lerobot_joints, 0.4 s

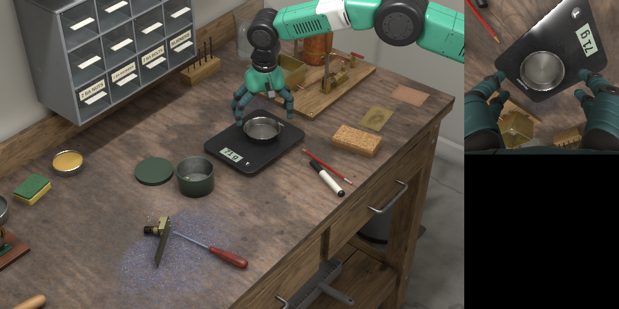R joints -66 68 45 -5 64 -29, 350 615 92, 9 2 -100, -13 99 0, 111, tips 18 -63 146, 18 64 146, -18 63 146, -18 -63 146. Torso joints 923. Camera -1072 755 1153, 77 -3 -64, -6 -100 -3
{"j1.pos": -66.4, "j2.pos": 67.7, "j3.pos": 45.1, "j4.pos": -5.0, "j5.pos": 64.2, "j6.pos": -28.9, "grip.pos": 88, "thumb_x.pos": 18.3, "thumb_y.pos": -63.5, "thumb_z.pos": 146.4, "index_x.pos": 18.4, "index_y.pos": 63.6, "index_z.pos": 146.2, "middle_x.pos": -18.4, "middle_y.pos": 63.5, "middle_z.pos": 146.2, "ring_x.pos": -18.4, "ring_y.pos": -63.5, "ring_z.pos": 146.1, "t1.pos": 922.5}

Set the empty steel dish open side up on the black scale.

{"j1.pos": -66.5, "j2.pos": 58.8, "j3.pos": 55.2, "j4.pos": -5.1, "j5.pos": 63.3, "j6.pos": -28.7, "grip.pos": 88, "thumb_x.pos": 18.3, "thumb_y.pos": -63.1, "thumb_z.pos": 146.2, "index_x.pos": 18.4, "index_y.pos": 63.2, "index_z.pos": 146.3, "middle_x.pos": -18.4, "middle_y.pos": 63.8, "middle_z.pos": 146.0, "ring_x.pos": -18.4, "ring_y.pos": -63.6, "ring_z.pos": 145.9, "t1.pos": 922.3}
